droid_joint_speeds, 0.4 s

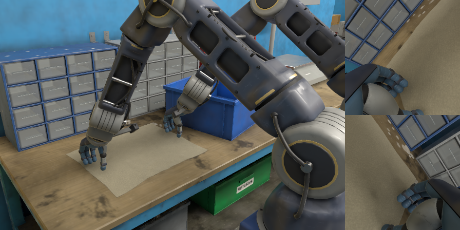R joints 8 50 22 105 58 -23 -63, 779 -56 927, 2 -5 -100, 100 2 2, 42, tips 13 12 104, 18 67 105, 3 67 105, -10 67 102. L joints 11 47 -6 106 130 17 -137, 762 250 925, 2 -3 -100, -100 -6 -2, 42, tips 13 -12 104, 18 -67 105, 3 -66 105, -10 -67 102. Torso joints 621. Camera 27 586 1393, 71 -60 -38, -65 -76 0

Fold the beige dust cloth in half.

[0.01, 0.07, 0.02, -0.02, -0.08, -0.04, 0.06, 0.48, 0.000, 0.000, 0.000, 0.000, 0.000, 0.000, 0.000, 0.000, 0.000, 0.000, 0.000, 0.000, -0.02, 0.05, -0.04, -0.02, 0.03, 0.04, -0.01, 0.48, 0.000, 0.000, 0.000, 0.000, 0.000, 0.000, 0.000, 0.000, 0.000, 0.000, 0.000, 0.000, 0.000]
